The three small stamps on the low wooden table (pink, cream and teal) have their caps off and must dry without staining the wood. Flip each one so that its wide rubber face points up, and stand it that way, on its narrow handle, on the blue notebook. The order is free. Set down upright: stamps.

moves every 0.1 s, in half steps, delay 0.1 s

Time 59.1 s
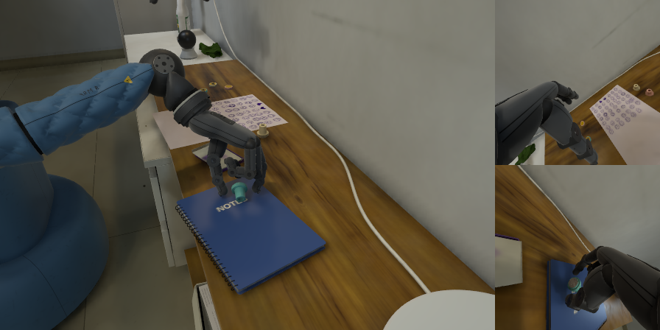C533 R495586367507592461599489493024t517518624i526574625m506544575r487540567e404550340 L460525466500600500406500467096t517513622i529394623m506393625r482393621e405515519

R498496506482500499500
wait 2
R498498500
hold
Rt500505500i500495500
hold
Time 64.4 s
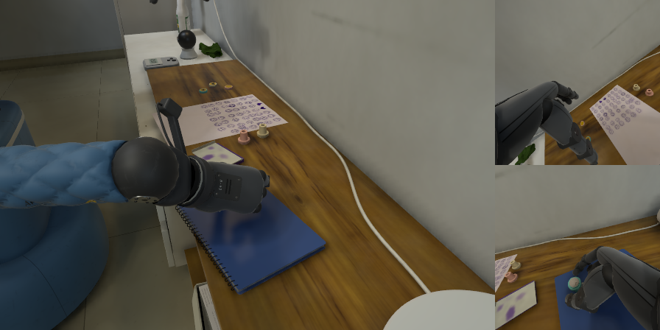C533 R494586365494569572599514495024t517518624i526574625m506543574r487540566e396547329 L460525466500600500406500467096t517513622i529394623m506393625r482393621e405515519

hold
R498490502496500498500
R498480502488500497500m500500501
R498466504480500495500
R500454506470500492500
R501456520465500491500
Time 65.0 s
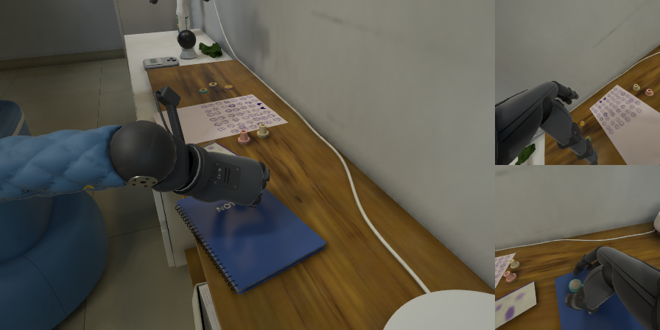C533 R494581365496576564599510494024t517518624i526574625m506543575r487540566e395545326 L460525466500600500406500467096t517513622i529394623m506393625r482393621e405515519

R505468540465498491500
R508480559465496491500
R511488573465496491500
R512494579465496491500
R512496581463496491500
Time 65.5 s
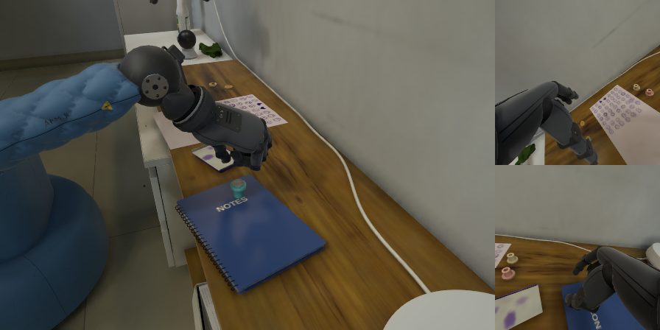C533 R497576378501594535600501494024t517518624i526574625m506543575r487540566e403547333 L460525466500600500406500467096t517513622i529394623m506393625r482393621e405515519

R512496579463496491500
R512494581465496489500
R510496581465496489500
R510498581465496491500
R512498581463496491500
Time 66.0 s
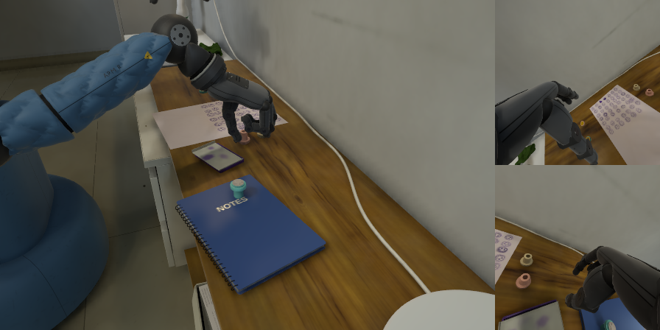C533 R501577399509600502600491499024t517518624i526574625m506543575r487540566e415550352 L460525466500600500406500467096t517513622i529394623m506393625r482393621e405515519

R512498581463496489500
R510498581465496489500
R510500581465496489500e538482581
R509500571469498490500e544474565
R506498553476498492500e535474549
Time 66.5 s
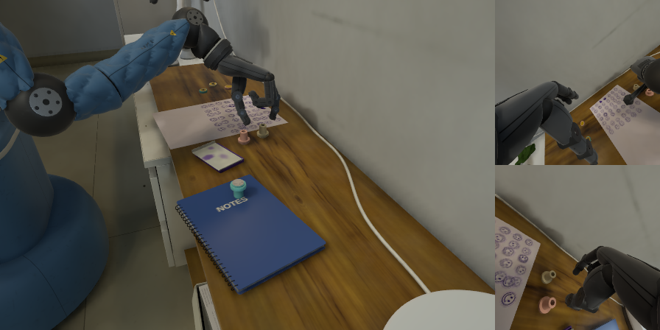C533 R505577420517593469598484507024t517518624i526574625m506543575r487540566e426546373 L460525466500600500406500467096t517513622i529394623m506393625r482393621e405515519

R504496530486498495500e520484533
R501496514
hold
R498496498500500500500
R498496498
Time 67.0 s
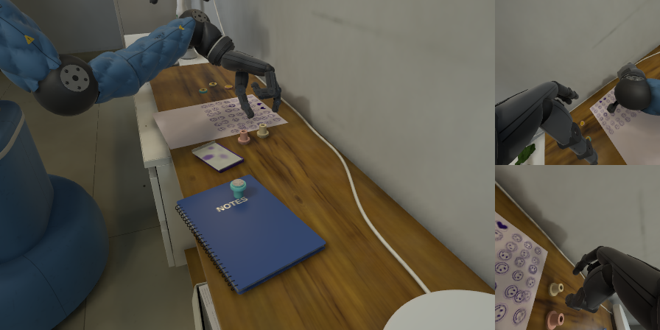C533 R506577425520590460598482509024t517518624i526574625m506543575r487540566e428544377 L460525466500600500406500467096t517513622i529394623m506393625r482393621e405515519

hold
R498502500496500498500t500506500i500496500
R498510502486500495500
R498518504477500490500t500505500i500496500
R496524506469500488500t500505500i500496500
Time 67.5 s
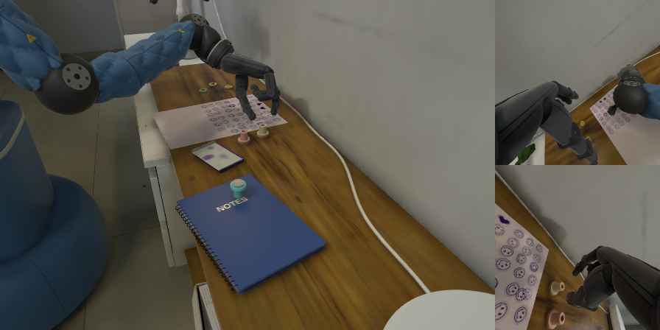C533 R506579425523585452597479511017t517524624i526570625m506543575r487540566e428544379 L460525467500600500406500467096t517513622i529394623m506393625r482393621e405515519

R494528506467500488500t500504500i500496500
R496526504469500490500t500505500i500496500
R498522502476500492500t500504500i500495500
R498518502484500493500t500505500i500496500
R498512502492500495500t500505500i500495500
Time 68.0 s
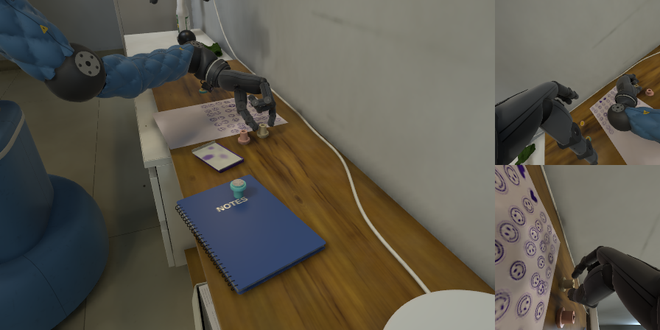C533 R506586426530568433595474516007t517530624i525564625m506543575r487540566e427542388 L460525466500600500406500467096t517513622i529394623m506393625r482393621e405515519

R498504500t500505500i500495500
Rt500503500i500495500
Rt501503499i500497499m500500499
Rt501507497i499494497m500500497r500500498
Rt501508497i499493497r500500497
R498490500504500502500t501509498i499492498m500500497
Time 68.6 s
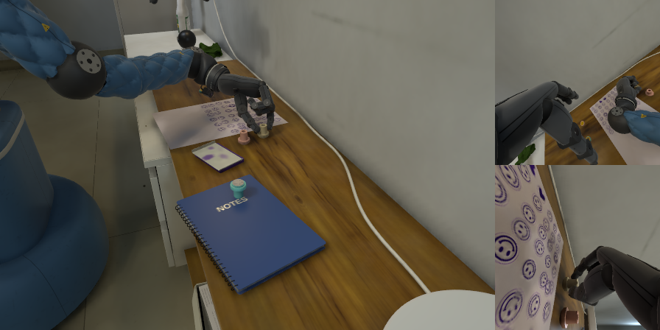C533 R506587426530567432595474516002t517533623i525561625m506544573r487541565e427542389 L460525467500600500406500467096t517513622i529394623m506393625r482393621e405515519

R498480498510500505500m500500497r500500497
R500468496518500507500m500500497r500500497
R500456494524500508500t502508498i499492497m500500497
R500454494524500508500m500500497r500500497
R500462496520500507500
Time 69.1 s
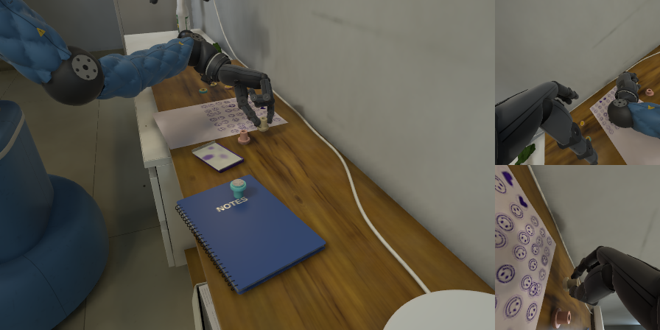C533 R506581425527577443596477513002t516534624i525561625m506544569r487541561e428544382 L460525467500600500406500467096t517513622i529394623m506393625r482393621e405515519

R500474498514500505500m500500497r500501497e509496487
hold
hold
R498496500m500501498r500501499
hold
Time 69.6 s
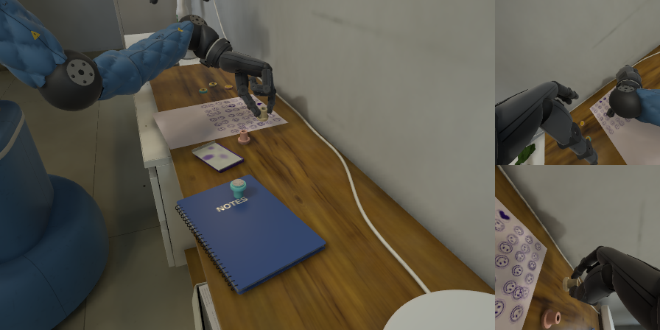C533 R506577425524583449597479511002t516534624i525561625m506544564r487542557e428543380 L460525467500600500406500467096t517513622i529394623m506393625r482393621e405515519

hold
R497488480508502503500
R497478458516502505500
R499472434524504508500
R498472420531506510500
R496482412535506513500
